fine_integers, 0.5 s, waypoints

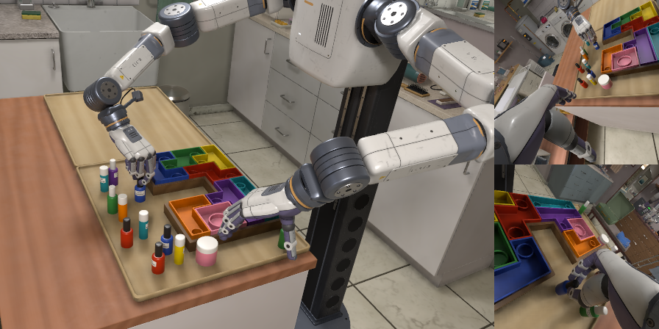R 562 -28 75, -1 0 -100, -53 85 0, 10, tips 15 32 125, 24 57 126, 6 57 126, -10 40 66, -21 39 60. L 479 420 198, 0 0 -100, -57 82 0, 96, tips 15 12 123, 21 -106 124, 4 -106 125, -13 -107 122, -28 -104 102. Base. Camera 854 953 715, -45 -74 -49, -88 46 12
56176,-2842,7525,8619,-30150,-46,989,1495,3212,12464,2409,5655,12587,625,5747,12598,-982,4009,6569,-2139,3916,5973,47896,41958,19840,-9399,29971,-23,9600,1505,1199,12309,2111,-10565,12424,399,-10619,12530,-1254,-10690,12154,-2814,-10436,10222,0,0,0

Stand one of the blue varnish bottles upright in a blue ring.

56131,-2965,9908,8619,-30148,-45,0,1650,4691,11958,2191,4989,12328,625,5199,12241,-979,4007,6105,-1993,3921,5440,47886,41979,19829,-9398,29972,-21,9600,1503,1196,12309,2111,-10564,12424,399,-10617,12531,-1256,-10692,12153,-2816,-10435,10223,0,-4,0
